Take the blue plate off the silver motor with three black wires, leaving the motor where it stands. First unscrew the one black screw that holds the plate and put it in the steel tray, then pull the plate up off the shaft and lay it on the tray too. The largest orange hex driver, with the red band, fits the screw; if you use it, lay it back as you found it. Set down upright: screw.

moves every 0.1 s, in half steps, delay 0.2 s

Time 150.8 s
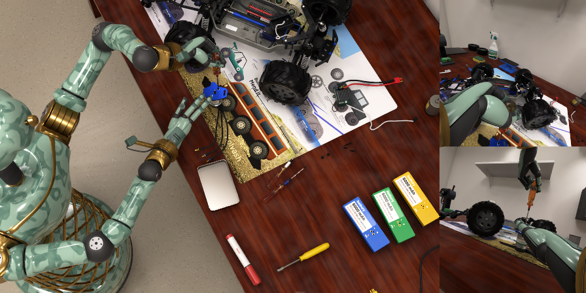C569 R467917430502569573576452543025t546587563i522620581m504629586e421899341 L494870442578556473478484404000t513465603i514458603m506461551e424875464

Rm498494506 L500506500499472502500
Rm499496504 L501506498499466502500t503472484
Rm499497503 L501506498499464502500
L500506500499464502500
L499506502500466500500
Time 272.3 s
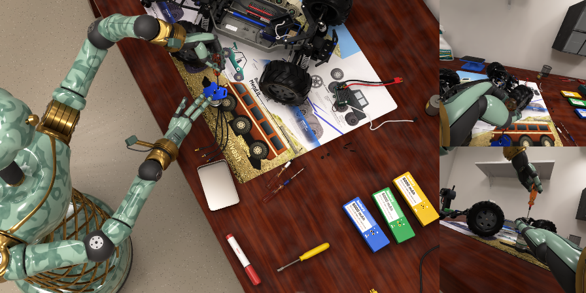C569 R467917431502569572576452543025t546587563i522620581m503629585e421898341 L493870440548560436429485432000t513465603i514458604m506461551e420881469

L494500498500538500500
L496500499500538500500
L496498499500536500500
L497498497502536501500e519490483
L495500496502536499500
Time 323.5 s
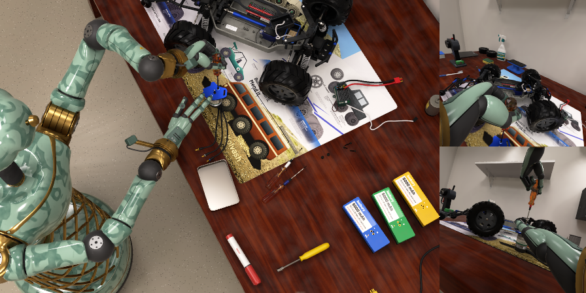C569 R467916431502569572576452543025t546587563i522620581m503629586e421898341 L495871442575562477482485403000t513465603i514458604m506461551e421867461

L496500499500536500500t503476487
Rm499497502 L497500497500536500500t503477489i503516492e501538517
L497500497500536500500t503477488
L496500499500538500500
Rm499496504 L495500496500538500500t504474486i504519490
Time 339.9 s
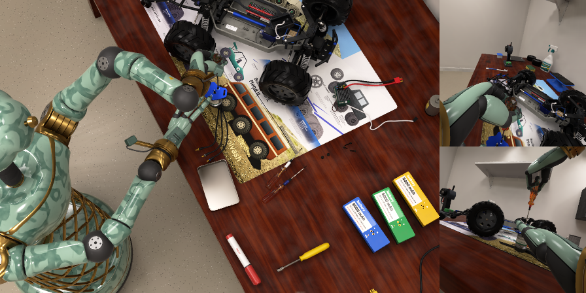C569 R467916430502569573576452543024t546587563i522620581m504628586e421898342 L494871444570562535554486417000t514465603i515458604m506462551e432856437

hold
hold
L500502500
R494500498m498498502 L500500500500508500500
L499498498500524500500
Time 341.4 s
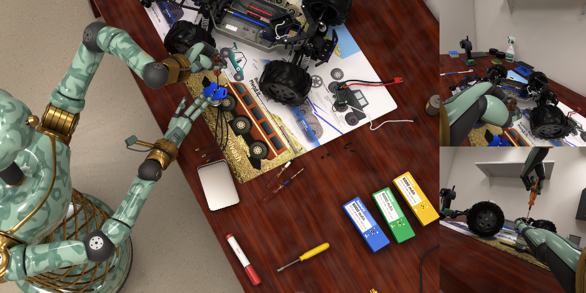C569 R467916431502569573576452543025t546587563i522620581m503629586e421898341 L495871442578562490499486401000t513465603i514457604m506461551e421861457

Rm498497502 L495500496500536500500
L497500497500536500500e502542521
L497500497500538500500
Rm499498503 L496500499500536500500t503477489i502516492e502536515
Rm499498502 L496500499500536500500t503476488i502518491
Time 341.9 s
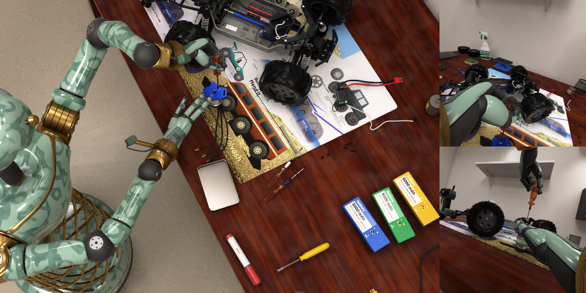C569 R467917431502569572576452543024t546587563i522620581m503629585e421898341 L494871441570562463464485408000t513465603i515458604m506461552e422874465

Rm499498503 L496500499500536500500t503477489i502516492
Rm498497504 L497500497501538498500t503476487i503518490
Rm498496504 L497500497501538498500
Rm498497504 L497500497502536501500t503477488i503517491
L497500497502536501500i503516492
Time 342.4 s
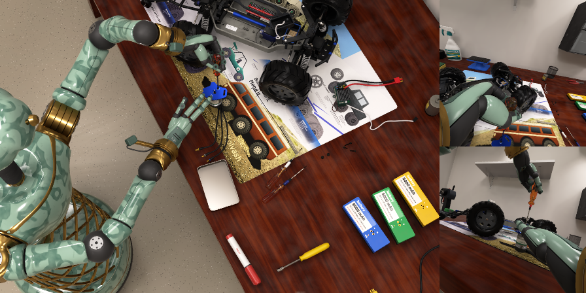C569 R467917431502569572576452543025t546587563i522620581m504629585e421898341 L493871440552562441434485426000t513465603i515458604m506461551e421881469

L496500499500538500500
Rm498495505 L494500498500538500500
Rm498494506 L494500498500536500500t503477489
Rm498495505 L496500499500536500500
Rm498497502 L496500499502536499500
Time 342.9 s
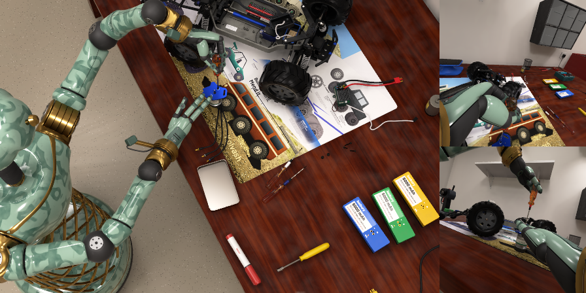C569 R467916431502569573576452543024t546587563i522620581m504629586e421898341 L492871439528562426412485455000t513465603i514458604m506461551e421881469

Rm498498501 L494500498502536499500
L494500498500538500500
L496500499500538500500
Rm498497503 L496500499502528501500t503474486i504520489
Lt504471483i505523486
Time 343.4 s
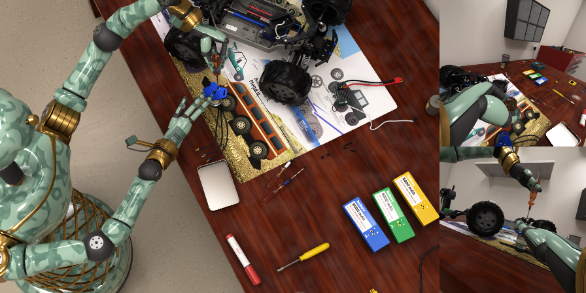C569 R467917431502569573576452543024t546587563i522620581m504628585e421898341 L491871439500561421402485489000t513465603i514458604m506462551e425876464

L495500496501502498500t503477488i503517491
hold
Rm498497504 Li503516492
hold
L496504499
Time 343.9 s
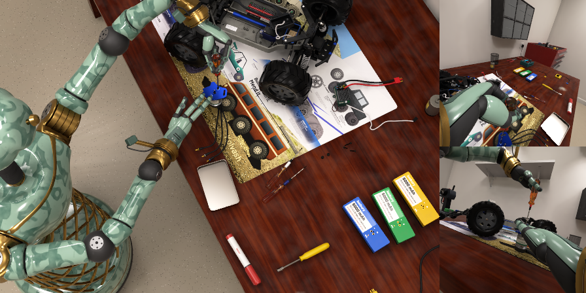C569 R467917431502569572576452543024t546587563i522620581m504628585e421898341 L490871439490562422401486501000t513465603i515458604m506461552e428873460

Rm498498503 L496506499500492500500
L496506499500476500500
Rm498498502 L499506498500466500500t503474486i504520489
L501506498500462500500t504472484i505523487
R496504499m499498502 L501506498499462502500t504469481i505525484
Rm499498502 L501506498499462502500i505525484
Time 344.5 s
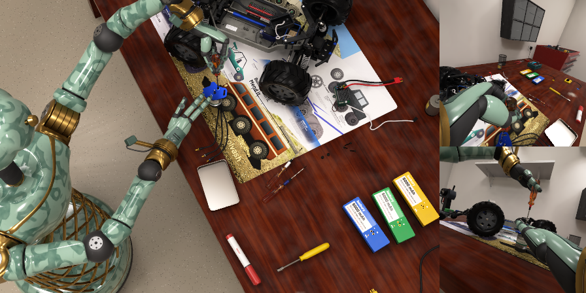C569 R467916431502569572576452543025t546587563i522620581m503629586e421898341 L491871439503562421402486486000t513465603i514458604m506462551e424877465

Rm499497503 L500506500500462500500
L500506500500462500500
R496500499 L502506499498462501500
Rm498496504 L502506499498462501500e504510501
L500506500500462500500
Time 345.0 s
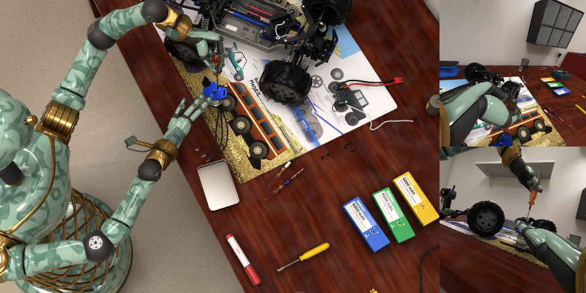C569 R467917431502569572576452543025t546587563i522620581m504630585e421898341 L492871439530562428413487452000t513465603i515458604m506461551e420881469

L500506500500462500500
L500504500498462501500
Rm498496504 L500504500498462501500
L500504500500462500500
Rm498496505 L500504500500462500500
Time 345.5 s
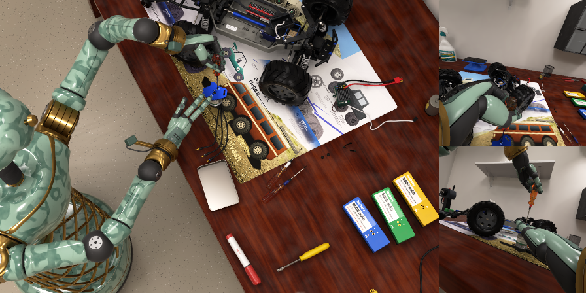C569 R467917431502569572576452543025t546587563i522620581m504629585e421898341 L493871440553562442436486425000t513465603i515458604m506461551e421881469

L500504500500462500500
L500504500500462500500
L500504500500462500500
L500506500500462500500
L500506500500462500500
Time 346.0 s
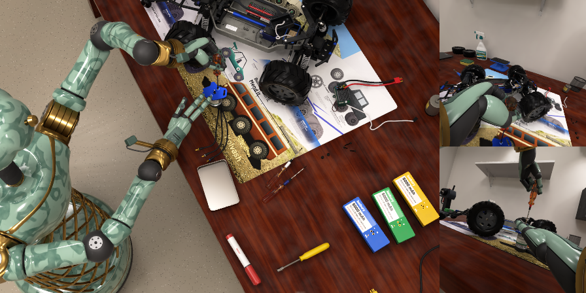C569 R467917430502569572576452543025t546587563i522620581m504629586e421898341 L494871441570562465466486407000t513465603i515458604m506461551e423875465

L499504502498462499500
L499504502498462499500
Rm498496504 L500506500500460500500
L500506500500460500500
L499506502500462500500e511472460
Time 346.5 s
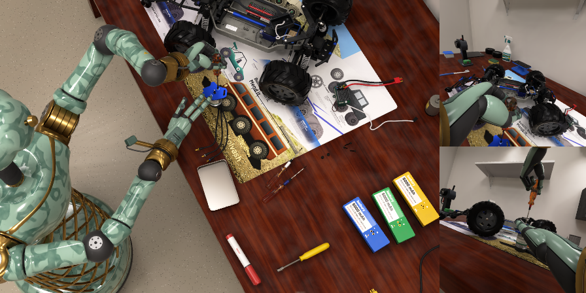C569 R467917431502569573576452543025t546587563i522620581m504629586e421898341 L495871442578562492501485401000t513465603i515458604m506461551e428868457

L499506502500462500500t505469481e506466456
L499506502500462500500e507470452
L499506502500462500500e510476449
L499506502500462500500e513482446
Rm498496504 L499504502500470500500
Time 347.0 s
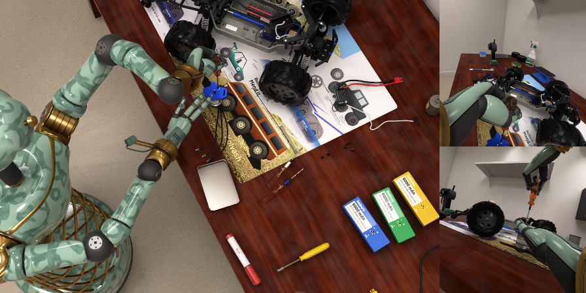C569 R467917430502569572576452543025t546587563i522620581m504629586e421898341 L495871444576562520536486408000t513465603i515458604m506461551e431859446

hold
hold
hold
hold
hold
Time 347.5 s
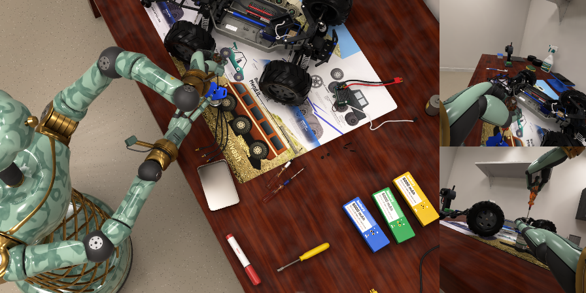C569 R467917431502569572576452543025t546587563i522620581m504629586e421898342 L494871445570562535554486417000t513465603i515458604m506461551e433857437

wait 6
Rm497497504
hold
hold
hold
Rm498495505 Li505524485
hold
Rm498495504
Rm498497502
hold
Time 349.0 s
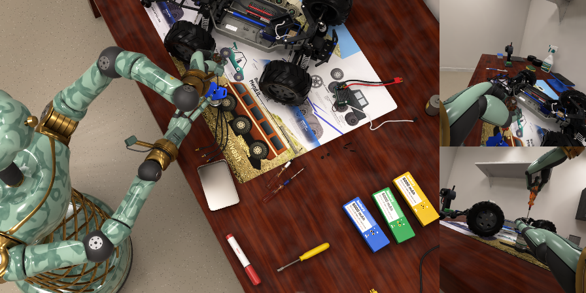C569 R467917430503569573576452543024t546587563i522620581m504628586e421898341 L494871445570562535554486417000t513465603i515458604m506461551e433857437

Rm498496503
Rm498497503
Rm498498503
Rm498499502
Rm498498503
Rm498496504
Rm498496505
Lt504469481
hold
Rm498497504
Rm498497503
hold
Rm498496504
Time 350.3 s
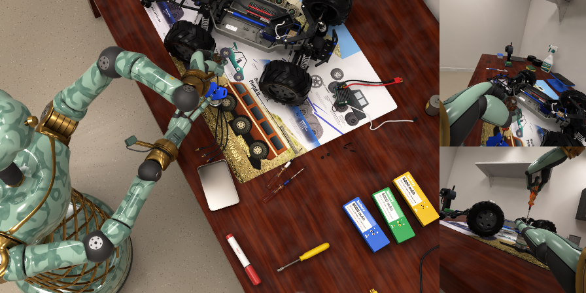C569 R467917430502569573576452543025t546587563i522620581m504629586e421898341 L494871445570562535554486417000t513465603i515458604m506461551e433857437

Rm497497502
hold
Rm497498501
Rm497498501
Rm497498501
Rm497498500
hold
Rm497498500
Rm497497501
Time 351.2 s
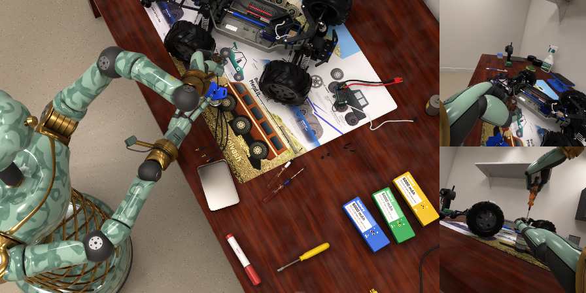C569 R467917430503569573576451543024t546587563i522620581m504628586e421898341 L494871445570562536554486417000t513465603i515458604m506461551e433857437

Rm497499499
Rm497500499
hold
Rm498497504
Rm499496505
Rm499496505 L498502499e497496495
R496500499m499497505 L498500499500502500500e495494496
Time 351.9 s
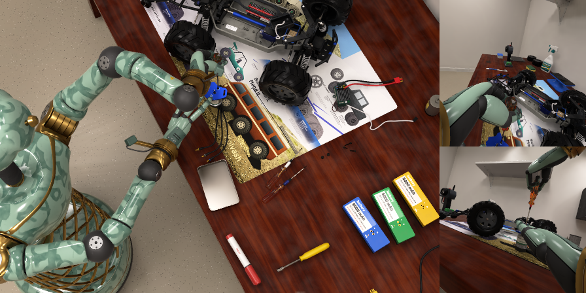C569 R467917431502569572576452543025t546587563i522620581m502629583e421898341 L494871445570562535554486417000t513465603i515458604m506461551e433857437

Rm499497505 L498498499500516500500
L499498498501530498500
Rm499497504 L497498497499536498500t503471483i504521487
L495498496500536500500t504469481i505524485
L497500497500536500500
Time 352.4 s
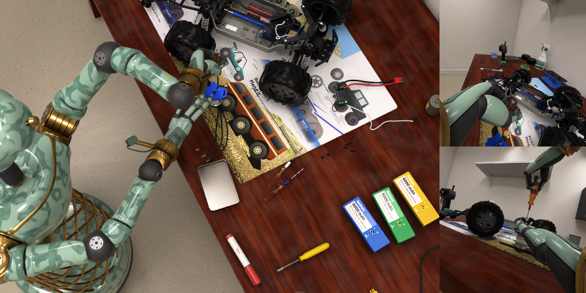C569 R468917430502569573576452543025t546587563i522620581m503629585e421898341 L495871444574562527544486411000t513465603i515458604m506461551e429856441

L497500497500536500500t504471483i504521487
L496498499500538500500t503477488i503515492
L496500499500538500500
L497500497500536500500e497538539
L497500495499536502500t503475487i503518491e504548537
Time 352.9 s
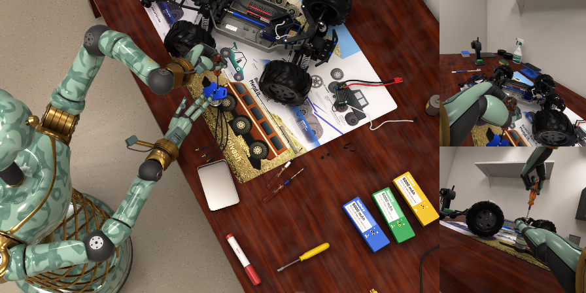C569 R468916431502569573576452543025t546587563i522620581m504629586e421898341 L495871443579562499509486401000t512465603i515458603m506461551e422859453

L497500497499536502500t503477488i503516492e503546532
L497498497500536500500e502546530
L497500497501536498500
L496500499501536498500e502542521
L497498497500538500500
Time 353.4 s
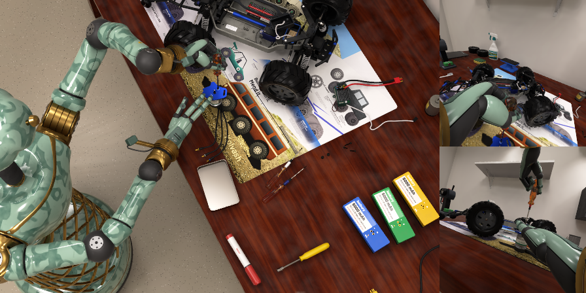C569 R468916431502569573576452543025t546587563i522620581m504629586e421898341 L494871441573562471474485404000t512465603i515458604m506461552e422870463

Rm499497503 L496500499502538501500
L495500496500536500500
L497500497500536500500
L496498499500536500500
Rm499497503 L496500499500538500500
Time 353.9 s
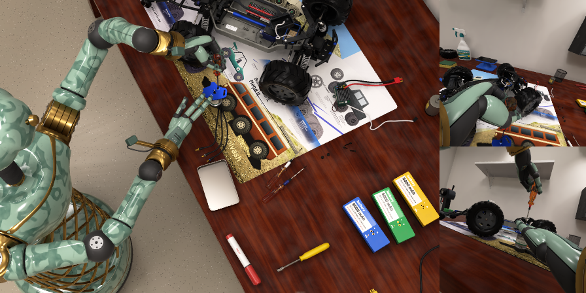C569 R468917431502569573576452543024t546587563i522620581m504629586e421898341 L494871440558562447442485420000t512465603i515458604m506461552e420879468

L496500499501538498500
L494500498501536498500
L495498496500536500500
L497498497502536501500
L496500499502536501500
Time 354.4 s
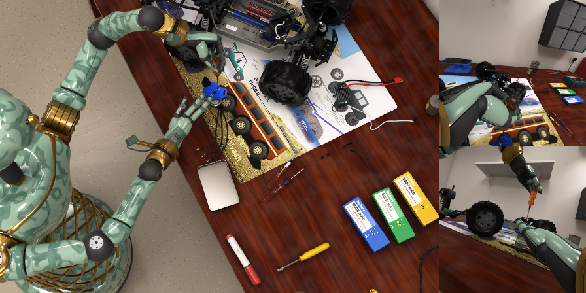C569 R468917431502569573576452543025t546587563i522620581m504629585e421898341 L493871440536561430418486445000t513465603i515458604m506461551e420881469

L494500498500538500500e516492486
L494500498501538498500
L496500499501536498500
L494500498500536500500
Rm499497504 L494500498502534501500
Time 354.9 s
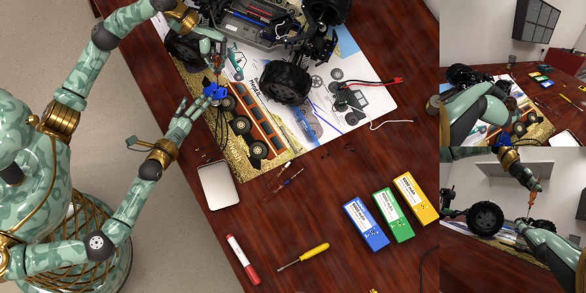C569 R468917431502569573576452543025t546587563i522620581m504629585e421898341 L491871439509562422404486478000t513465603i515458604m506461552e423878466

L496500499502522499500
hold
Rm498497503 L494500498500500500500
Rm498498502
hold
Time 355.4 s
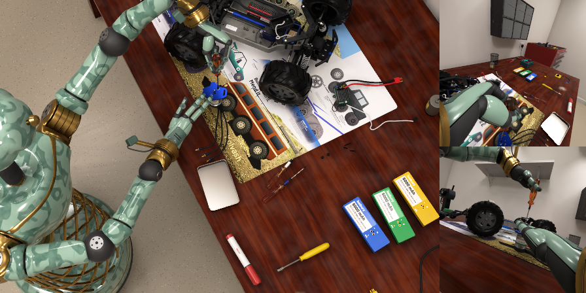C569 R468917430502569573576452543025t546587563i522620581m504629586e421898341 L490871439490562422401486502000t513465603i515458604m506461552e429873460

Rm499497503
L497504497
L497506497500498500500
L496506499500484500500
L498506499500470500500t504474486i503519490
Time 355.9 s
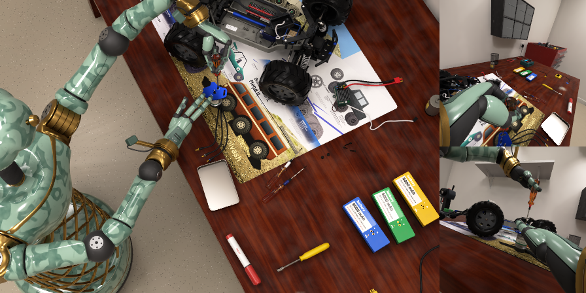C569 R468916431502569573576452543024t546587563i522620581m504629586e421898341 L490871439490562422401486501000t513465603i515458604m506461551e429873460

L499504498500464500500t505471483i504522487
L501504498500462500500t506469480i505525484
R494502498m499497503 L501504498500462500500t505469481
L501504498499462502500i505524485
L498504499498462501500
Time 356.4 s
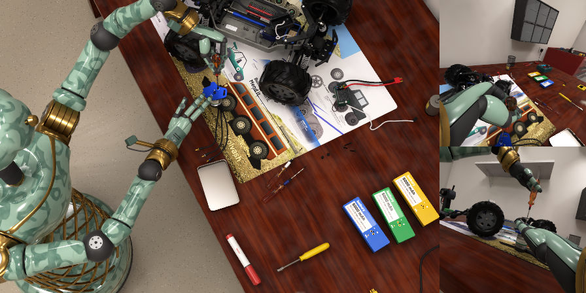C569 R467917431502569572576452543025t546587563i522620581m504629585e421898341 L491871439514562423405486472000t513465603i515458604m506461551e422879467

L498504499498462499500
L501504498500462500500
L501504498500462500500
Rm499496504 L500504500499462502500e505500497
L500504500499462502500
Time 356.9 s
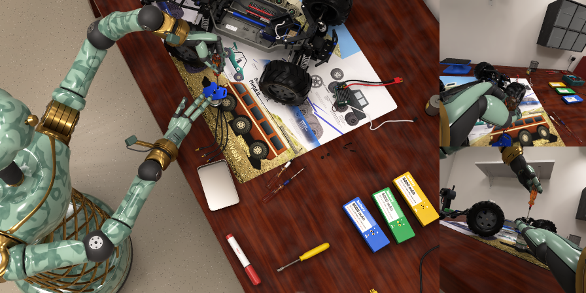C569 R467917431502569572576452543025t546587563i522620581m504629585e421898341 L493871439540562432421486441000t513465603i515458603m506461551e420882469

Rm499496505 L500504500500462500500
L500504500498462499500
L500504500498462499500
L500504500500462500500
L500504500500460500500
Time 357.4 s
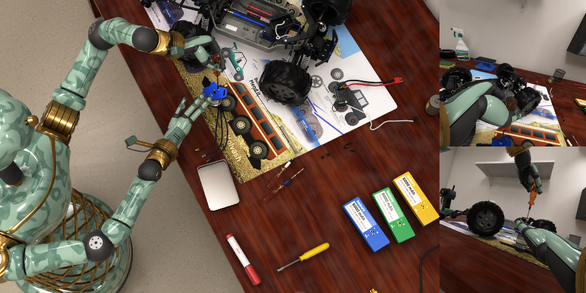C569 R467917430502569572576452543025t546587563i522620581m504629585e421898341 L494871441561562451447486416000t513465603i515458603m506461551e421879468

L500504500500460500500
L500504500499462502500
L500504500498462501500
L498504501498462499500
L498504501500462500500
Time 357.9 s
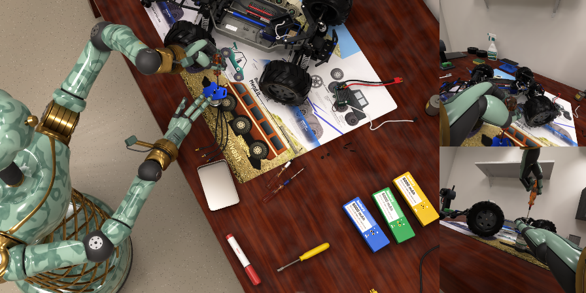C569 R467917430502569573576452543025t546587563i522620581m504629586e421898341 L495871442575562476480486403000t513465603i515458603m506461551e424872463

L499504502500462500500
Rm499497504 L500504500500462500500
L500506500500462500500
Rm499497503 L499506502500462500500e514474458
L499506502500462500500e509470455
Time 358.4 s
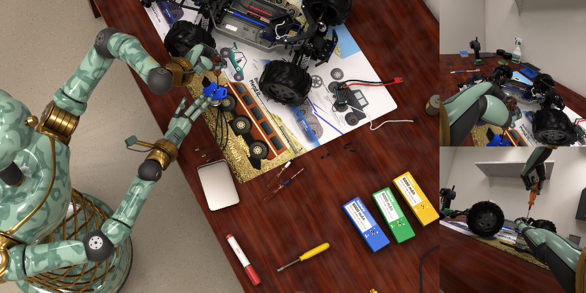C569 R467917430502569573576452543025t546587563i522620581m504629586e421898341 L495871443578562503515486402000t513465603i515458603m506461551e428865454

Rm499497503 L499506502500462500500e510474451
L499506502500462500500e513478446
L499506502498464499500
Rm499498501 L499504502499478498500e510494465
Rm499498501 L499504502501492498500
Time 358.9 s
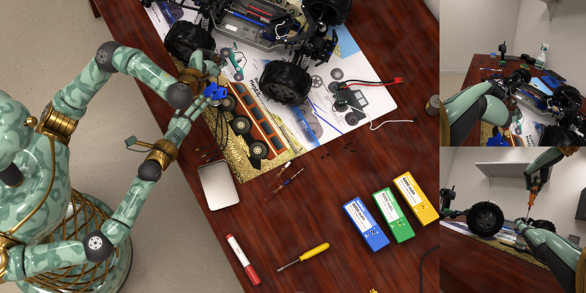C569 R467916430503569573576452543024t546587563i522620581m504628587e421898342 L494871444572562531549486414000t513465603i515458603m506461551e431858441

Rm498498501 L498504501
Rm498498500
hold
Rm498498499
Rm498497500
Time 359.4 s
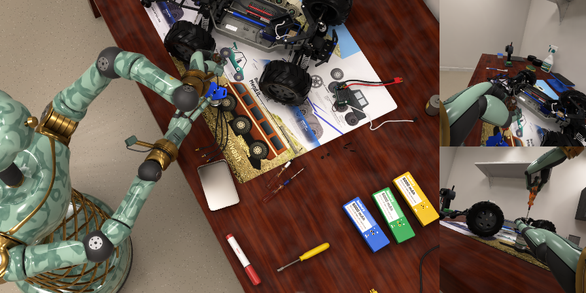C569 R467917430503569573576452543024t546587563i522620581m504629586e421898342 L494871445570562535554486417000t513465603i515458603m506461551e432857437

Rm498500498
Rm499498502
Rm499498503
Rm499498504
Rm499498504
Lt505469480
hold
Rm499499502
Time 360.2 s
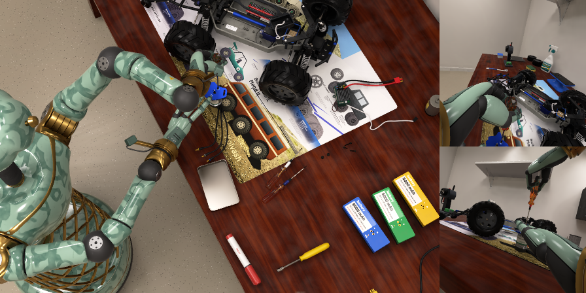C569 R467917431502569572576452543025t546587563i522620581m503629585e421898341 L494871445570562535554486417000t513465603i515458603m506461551e432856437

hold
Rm499498502 Lt505469481
Rm499497504
hold
Rm499496504
Rm499497503 L500500500
Rm499497503 L500500500500512500500
L499498498500528500500
L495498496500536500500
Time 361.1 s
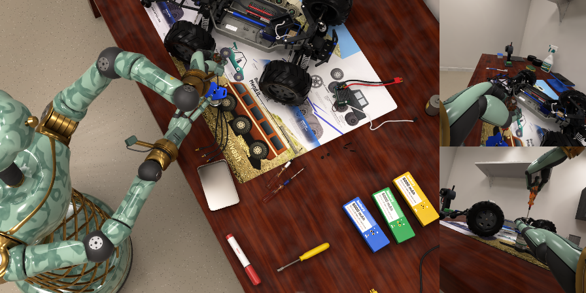C569 R467917430502569573576452543024t546587563i522620581m504629586e421898341 L495871445571562535553486416000t513465603i515458604m506461551e432856437

L495498496500538500500
L497498497500538500500
R492500498m498497503 L497500497500538500500
L497500497500536500500
L497500497500536500500
